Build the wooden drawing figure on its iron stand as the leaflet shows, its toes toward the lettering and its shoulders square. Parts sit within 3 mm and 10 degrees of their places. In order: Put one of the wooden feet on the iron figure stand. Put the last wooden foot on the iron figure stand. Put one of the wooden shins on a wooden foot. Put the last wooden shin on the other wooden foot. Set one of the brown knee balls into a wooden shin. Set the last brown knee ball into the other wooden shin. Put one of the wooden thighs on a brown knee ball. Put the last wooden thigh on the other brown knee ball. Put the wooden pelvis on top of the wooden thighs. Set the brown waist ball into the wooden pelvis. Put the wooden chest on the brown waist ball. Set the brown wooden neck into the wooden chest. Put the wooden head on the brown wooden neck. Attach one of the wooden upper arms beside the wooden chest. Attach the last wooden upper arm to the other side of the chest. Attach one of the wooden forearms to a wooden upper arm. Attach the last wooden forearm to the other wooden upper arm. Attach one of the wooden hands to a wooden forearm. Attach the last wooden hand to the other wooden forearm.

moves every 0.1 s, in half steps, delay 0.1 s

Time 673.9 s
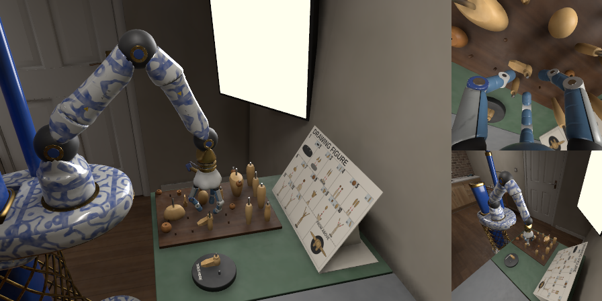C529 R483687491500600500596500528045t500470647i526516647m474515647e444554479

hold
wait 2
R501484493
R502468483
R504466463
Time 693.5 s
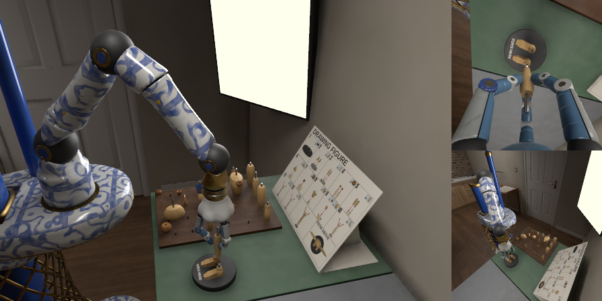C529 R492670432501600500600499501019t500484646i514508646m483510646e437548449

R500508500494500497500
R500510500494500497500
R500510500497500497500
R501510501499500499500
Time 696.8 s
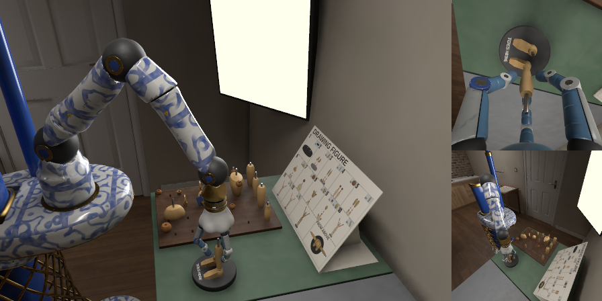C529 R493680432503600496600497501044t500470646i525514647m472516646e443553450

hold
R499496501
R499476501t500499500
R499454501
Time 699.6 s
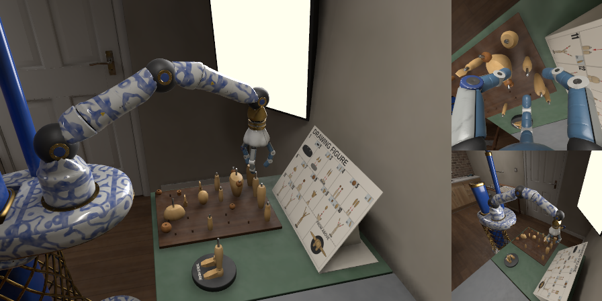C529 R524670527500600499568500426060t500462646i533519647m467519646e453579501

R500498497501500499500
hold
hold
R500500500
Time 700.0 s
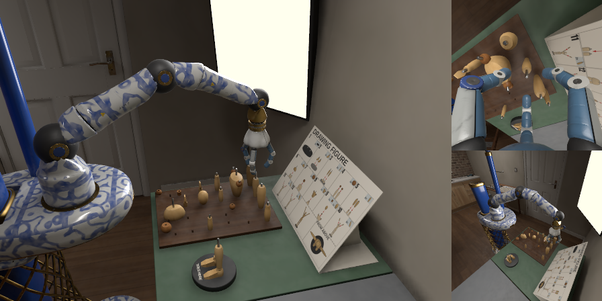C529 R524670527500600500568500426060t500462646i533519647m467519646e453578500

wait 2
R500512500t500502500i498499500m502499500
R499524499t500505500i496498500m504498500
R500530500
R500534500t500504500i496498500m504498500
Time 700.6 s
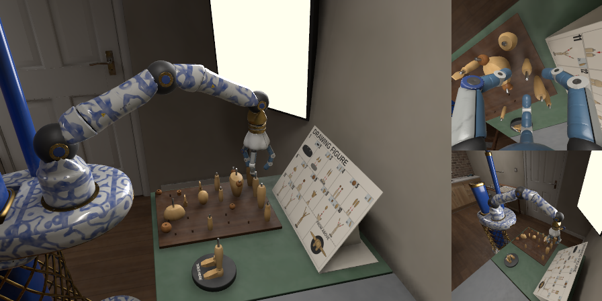C529 R524673527500600500568500426056t500464646i532518647m469518646e453580501

R500540497t500504500i496497500m504498500
R501540499t500504500i496497500
R500538500t500504500i496497500m503498500
R500536500t500504500i496498500m503498500
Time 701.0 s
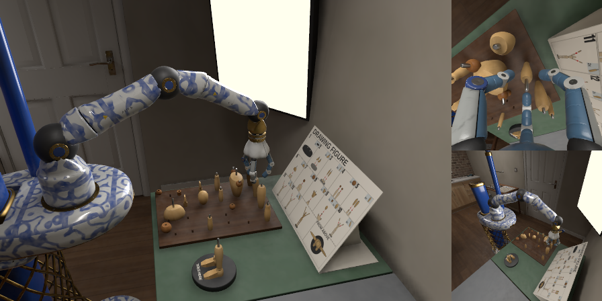C529 R525682526500600500568500426046t500469646i527515647m473516646e455585501

R500530500t500504500i496498500m503498500
R500522500t500504500i496498500m503498500
R500512500t500504500i496498500m503498500
Rt500504500i496498500m503498500
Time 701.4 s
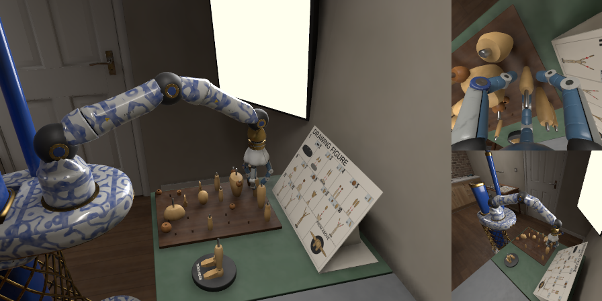C529 R525688526500600500568500426037t500474646i522513647m476514646e456589502

Rt500504500i496498500m503498500
Rt500504500i496498500m503498500
Rt500504500i496498500m503498500
Rt500504500i496497500m504498500
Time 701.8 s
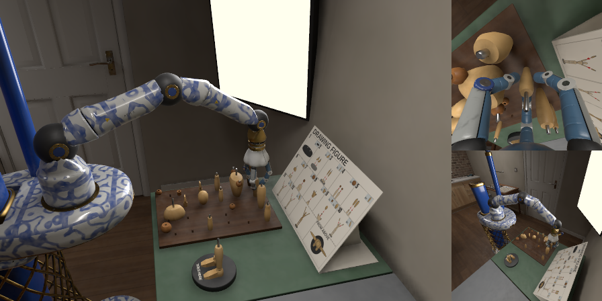C529 R525689526500600500568500426027t500479646i518510647m480512646e456589502

Rt500504500i496497500
Rt500504500i495497500m504498500
Rt500503498i495498497m504498498
Rt500506496i490495494m509494495
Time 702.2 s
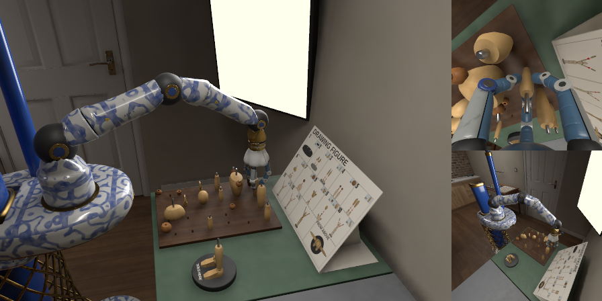C529 R525689526500600500568500426022t500482647i515509647m482511647e456589502

R499496499t500510495i486493491m514492492
R499476499i487493493
R499454499t500509496
R495436493i488494494m513493494
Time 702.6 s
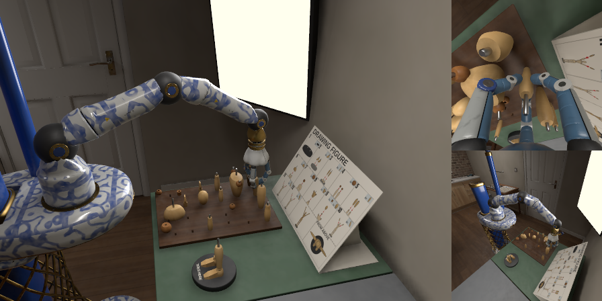C529 R525687526500600500568500426019t500483646i514508646m482510646e456587502

R492426485
R489428474
R487436464
R482448454499504501500
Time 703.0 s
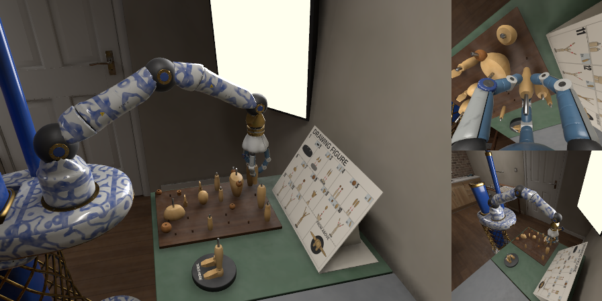C529 R523672523501600500568500426019t500483646i514508646m482510646e452575499

R476458446499508501500
R473468435501508501500
R468478422501510501500
R464488415499510501500
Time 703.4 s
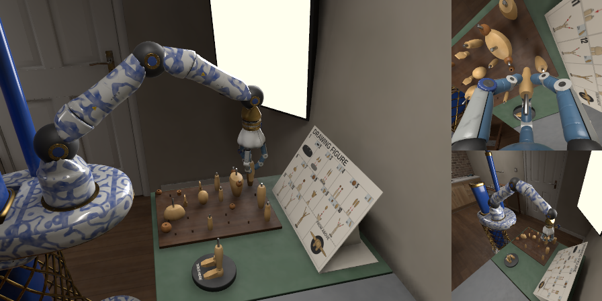C529 R518662511501600501565500424019t500483646i514508646m482510646e447563493

R462496411499510501500
R461502407499512501500
R460506404499512501500
R460508404499512501500
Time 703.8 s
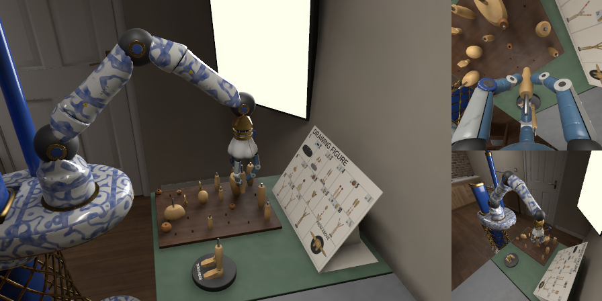C529 R510661491501600500558500418019t500483646i514508646m482510646e442553484

R460508404499512501500
R460508404499512501500
R460508404500512503500
R460510404500512503500
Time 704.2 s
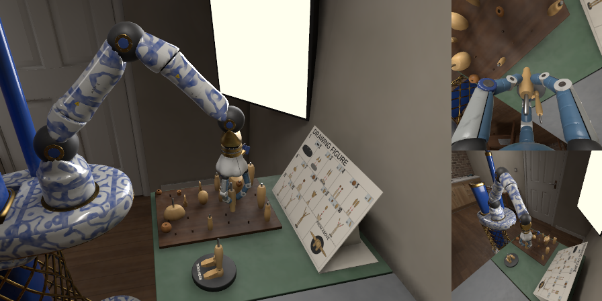C529 R502663469501600500550500413019t500483646i514508646m482510646e438548475

R461512407500510500500
R465514417499508499500
R470516429499506501500
R481520453
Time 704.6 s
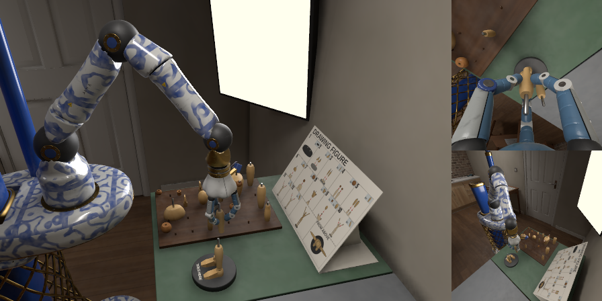C529 R493666449501600500543500410019t500483646i514508646m482510646e437546466

R492524479
R497516494i488495494m513492493
hold
hold
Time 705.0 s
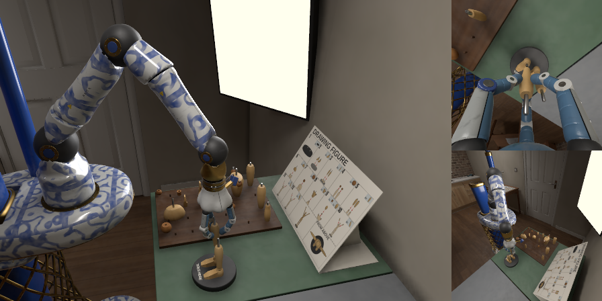C529 R491670442500600500542500409019t500483646i514508646m482510646e439548463

hold
hold
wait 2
R501502499
R503506500497500503500
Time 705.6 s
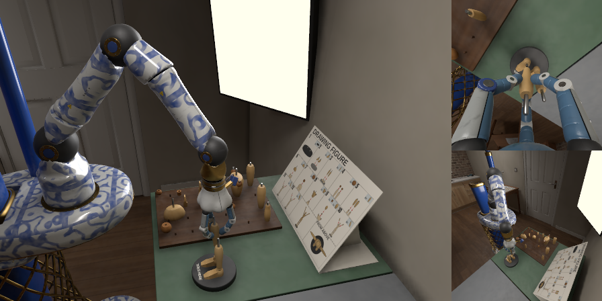C529 R491670442500600500542500409019t500483646i514508646m482510646e439548463

R503508500494500503500
R500510500494500503500
R500510500497500503500
R500510500
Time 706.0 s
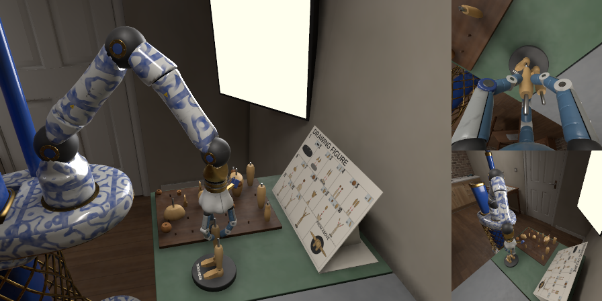C529 R491672442498600497542498409019t500483646i514508646m482510646e441549465

R500510500
R500510500
R500510500
R500510500
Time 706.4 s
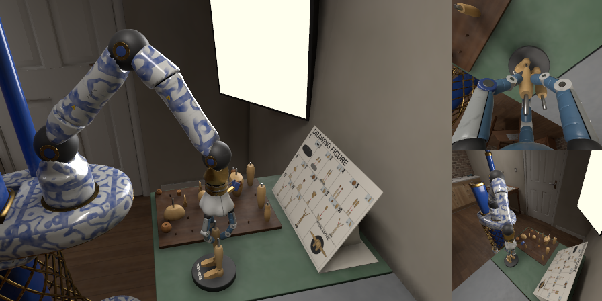C529 R491675442497600497542498409019t500483646i514508646m482510646e442551465

R500510500
R500508500
R500506500
R499506501
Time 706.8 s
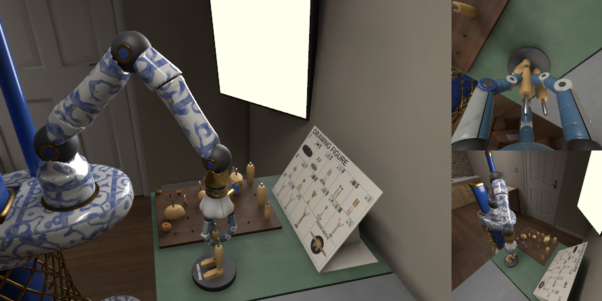C529 R491677442497600497542498409019t500483646i514508646m482510646e444552464

R500506500
R500506500
R500506500
R500508500
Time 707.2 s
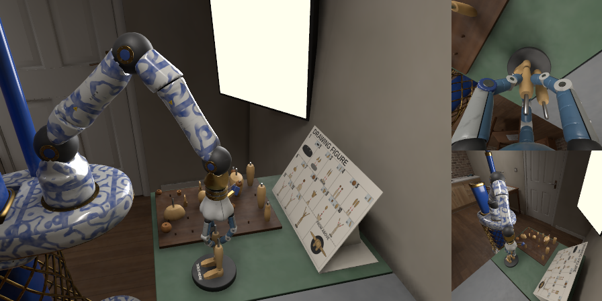C529 R491678442497600497542498409019t500483646i514508646m482510646e444553464

R500508500
R500508500
R500506500
R500504500
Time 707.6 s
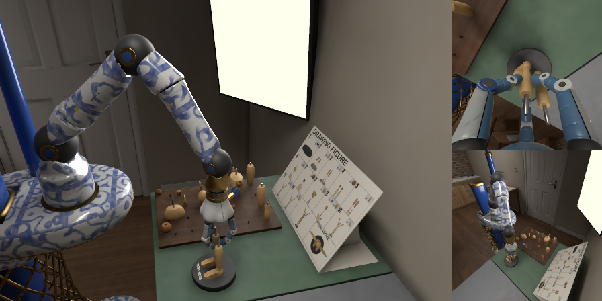C529 R491680442497600497542498409019t500483646i514508646m482510646e445554464

R499504499
hold
R500500500
hold
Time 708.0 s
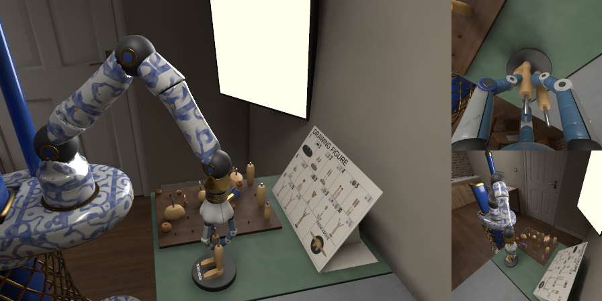C529 R491681442497600497542498409019t500483646i514508646m482510646e446554464

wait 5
Rt500504499i494498498m507496497
Rt500501500i499500500m501500500
Rt500499500i501500500m499500500
Rt500498500i501501500m499501500
Rt500498499i502501499m499501499
Rt500497500i502502500m498501500
Rt500491500i509505500m492505500
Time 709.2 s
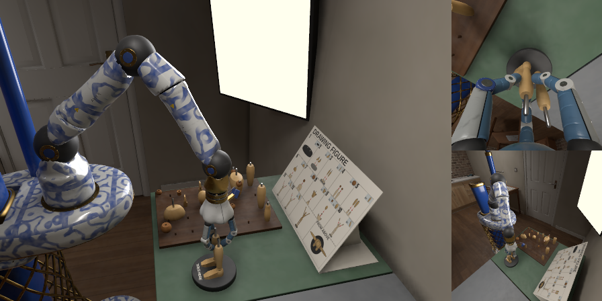C529 R491681442497600497542498409024t500481646i516509646m480511646e446554464

Rt500488501i512507501m490506501
Rm493504500
Rt500494500m497502500
Rt500497500
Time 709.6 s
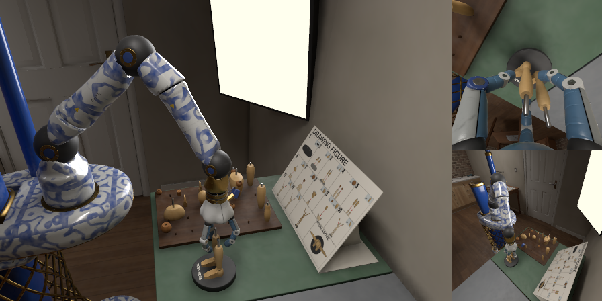C529 R491681442497600497542498409046t500469647i527515647m472516646e446554464

hold
R500486500
R501464501
R500444503
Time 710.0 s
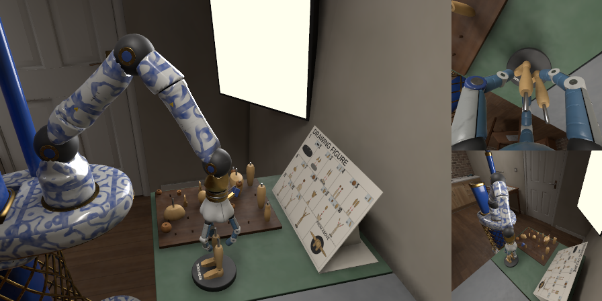C529 R491678442497600497542498409049t500467646i528516647m472516646e445554464

R502432504
R495440512
R485458525
R472478545
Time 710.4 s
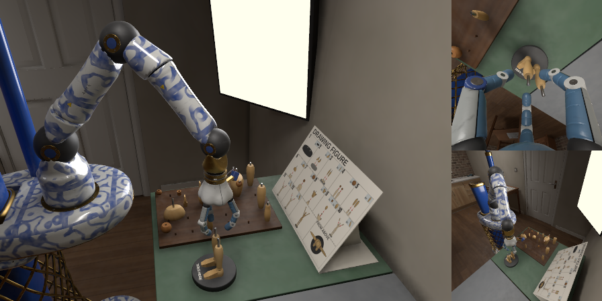C529 R490665444498600497542498409049t500467646i528516647m472516646e438547466

R458492567501496501500
R448504580501494501500
R443512586500494500500
R443518589503494500500
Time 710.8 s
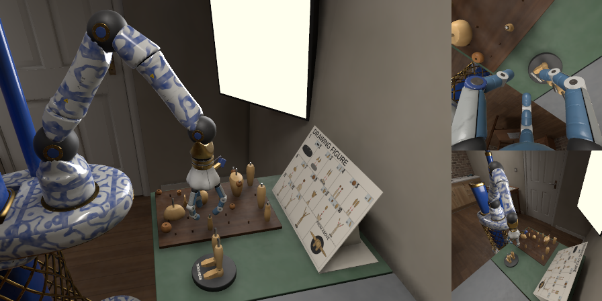C529 R480664459498600497545498411049t500467646i528516647m472516646e430541472

R443520589503494500500
R443522586501494501500
R443522586501494501500
R443522586503494500500
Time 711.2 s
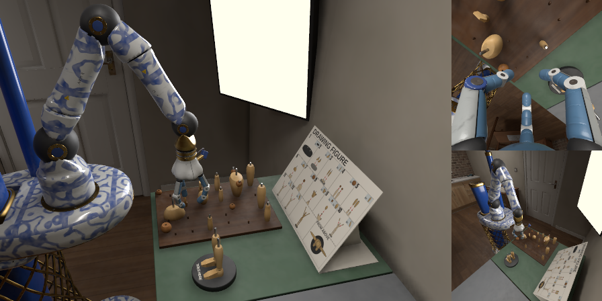C529 R467669479498600498549499413049t500467646i528516647m472516646e424539479

R443522586503494500500
R443522586501494499500
R443522586501492499500
R443522586503492500500
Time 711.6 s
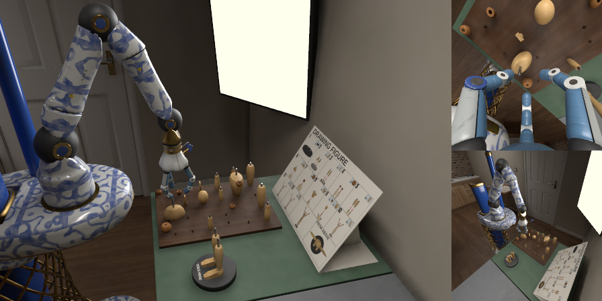C529 R454674499499600498553499415049t500467646i528516647m472516646e419539488

R444524585503494500500
R446528583503494500500
R446532583503494500500
R450536579503496500500
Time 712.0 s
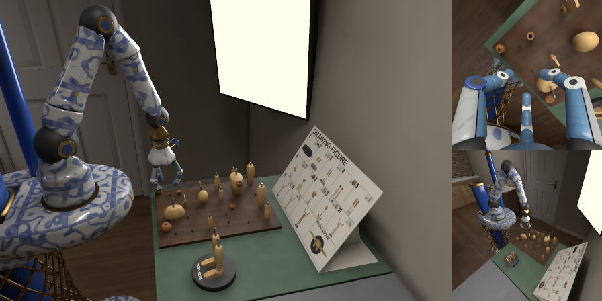C529 R441681518500600499558499418049t500467646i528516647m472516646e415542500

R456540568503496500500
R470544548
R485544525
R495530509
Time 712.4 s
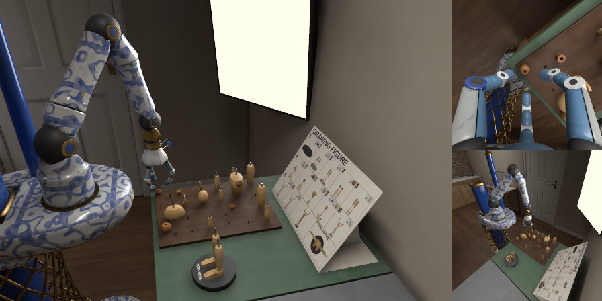C529 R433690531500600500559500419049t500467646i528516647m472516646e413549513

R499512501
hold
hold
hold
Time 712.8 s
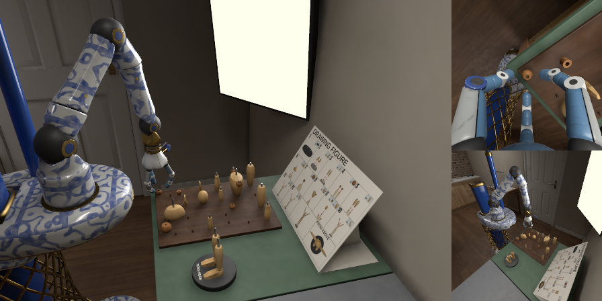C529 R432693531500600500559500419049t500467646i528516647m472516646e415552515

hold
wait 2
R500510500t500505500i495497500m504498500
R500520500t500511500i490494500m509495500
R500522500t500512500i489494500m510494500
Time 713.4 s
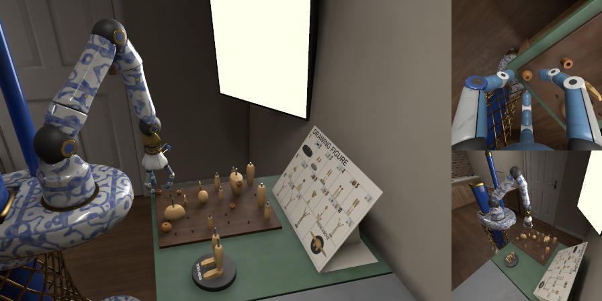C529 R432695531500600500559501419045t500469646i526515647m473515646e416553515

R500520500t500512500i489493499m510494500
R500518500500498500500t500505500i495497499m506497500
R503518500t500505500i495497500m504498500
Rt500501500i499499500m501500500
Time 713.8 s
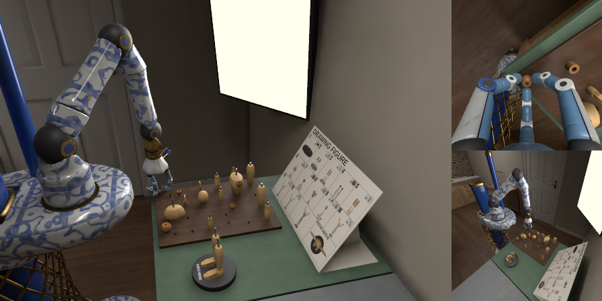C529 R432699531500600500560500420020t500482647i516509646m484509647e419557518

R500502500t500504499i495497498m505497498
Rt500508497i490494495m510494495
Rt500511495i486492493m514492493
Rm512493493
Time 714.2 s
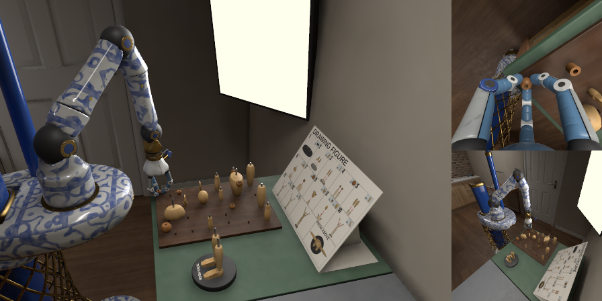C529 R433700532500600500560500420015t500484646i513507646m486508646e420558518

Ri488493493
hold
hold
Ri489494494
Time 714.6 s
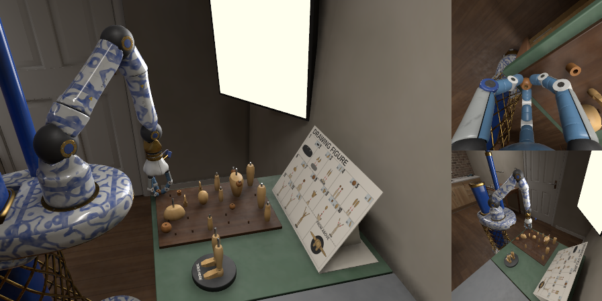C529 R433700531500600500560501420014t500485646i512507646m486508645e420558518

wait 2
R500478497
R505456491
R519444471
R530440449
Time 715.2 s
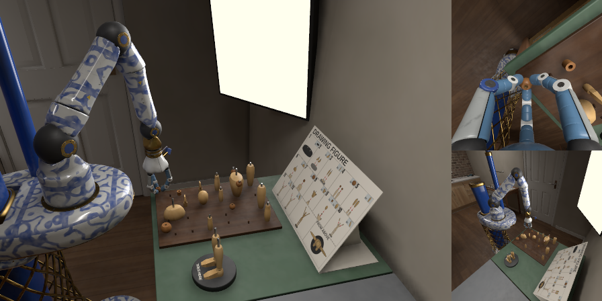C529 R433695531500600501560501420014t500485646i512507646m486508645e418554515

R541442432500496500500
R548450422500494500500
R549456417497494500500
R550458416497494500500
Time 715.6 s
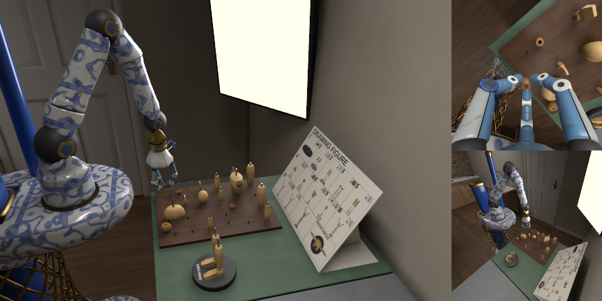C529 R442683516500600501562501421014t500485646i512507646m486508645e418543500

R550460416500494500500
R551462414500496500500
R551462414497496500500
R551464414497494500500
